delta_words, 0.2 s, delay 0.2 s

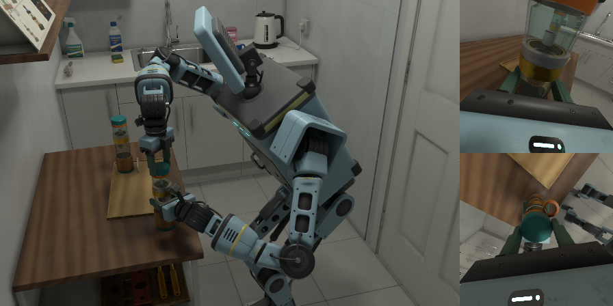R -235 710 1239, 0 100 0, 52 0 86, 59. L -242 832 1246, -65 15 75, 76 1 65, 58. Base. Camera 939, -1 47 88, 100 2 0

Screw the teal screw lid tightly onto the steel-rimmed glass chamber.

R left 1 up 2 near 1 cw 1 open 11 L down 4 away 1 tipnear 1 close 11
